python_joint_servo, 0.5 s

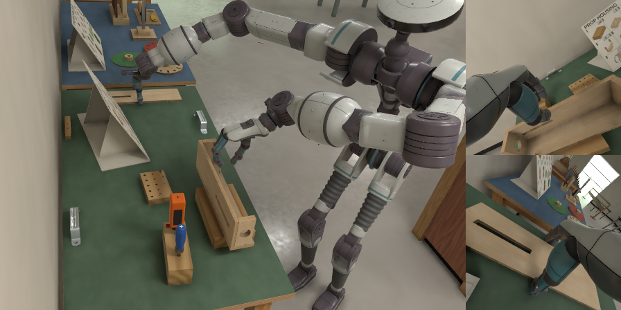R joints 101 85 -116 61 66 -64 109, 394 -1017 817, -2 -1 -100, -46 -89 2, 119, tips 21 -10 152, 30 128 154, 6 131 153. L joints 124 15 -109 117 41 -65 95, 627 -202 1049, 19 -10 -98, -88 42 -22, 31, tips 21 -32 153, 30 -83 155, 6 -83 154. Torso joints 487. Base. Camera 1465 514 1888, -62 -51 -60, -70 70 13
right.servo_j([1.756, 1.490, -2.025, 1.062, 1.160, -1.120, 1.904])
right.gripper.move(0.119)
right.move_thumb(0.021, -0.010, 0.152)
right.move_index(0.030, 0.128, 0.154)
right.move_middle(0.006, 0.131, 0.153)
left.servo_j([2.172, 0.265, -1.901, 2.034, 0.710, -1.134, 1.657])
left.gripper.move(0.031)
left.move_thumb(0.021, -0.032, 0.153)
left.move_index(0.030, -0.083, 0.155)
left.move_middle(0.006, -0.083, 0.154)
torso.move(0.487)
base.move(0.000, 0.000, 0.000)

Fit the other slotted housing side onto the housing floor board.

right.servo_j([1.745, 1.482, -2.029, 1.043, 1.194, -1.097, 1.890])
right.gripper.move(0.097)
right.move_thumb(0.021, 0.001, 0.153)
right.move_index(0.030, 0.130, 0.154)
right.move_middle(0.006, 0.123, 0.154)
left.servo_j([2.174, 0.260, -1.900, 2.030, 0.713, -1.134, 1.655])
left.move_index(0.030, -0.084, 0.154)
left.move_middle(0.006, -0.084, 0.155)
